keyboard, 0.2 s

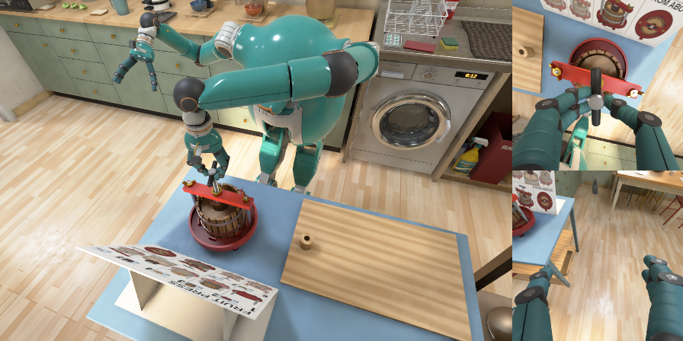R -480 517 947, -26 65 -71, -96 -16 21, 126, tips 0 -75 146, 12 74 147, -12 74 147. L -144 537 496, 1 100 1, -99 1 12, 13, tips 0 15 144, 12 -16 146, -12 -14 146. Base. Camera 1581, -3 73 68, 100 5 0

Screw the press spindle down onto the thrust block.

L> w1 e23 x13
